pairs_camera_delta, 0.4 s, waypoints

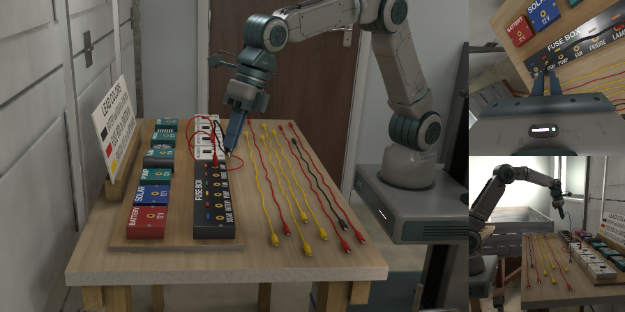R -7 -29 951, -30 94 16, 31 -6 95, 11. Base. Camera 1266, 3 -93 -36

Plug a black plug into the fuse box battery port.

position x=-12 y=+40 z=-14 rotation rx=+12.5 ry=-16.6 rz=+7.9 grip=-11 | base forward=+0 left=+0 turn_left=+0.0
